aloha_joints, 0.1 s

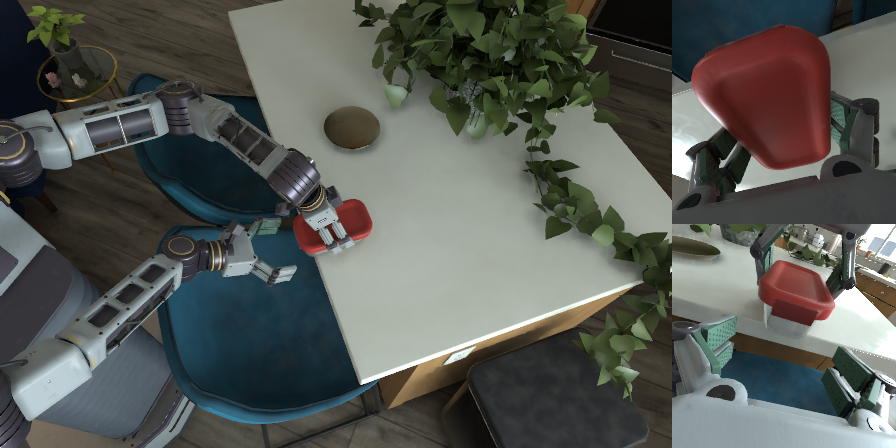R joints 99 -17 -116 78 -158 43 104, 561 384 933, 68 62 -38, 68 -74 0, 112. L joints 63 60 -49 93 58 -98 64, 648 465 970, 26 23 -94, -68 74 0, 97. Torso joints 278. Camera 847 -9 1876, -19 46 -87, 92 40 1
[1.098, 1.050, -0.864, 1.621, 1.012, -1.716, 1.124, 0.87, 1.728, -0.296, -2.024, 1.365, -2.765, 0.749, 1.817, 1.00, 0.278]

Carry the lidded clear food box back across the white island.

[1.124, 1.017, -0.866, 1.500, 0.990, -1.689, 1.049, 0.78, 1.812, -0.233, -1.984, 1.505, -2.646, 0.793, 1.760, 1.00, 0.278]
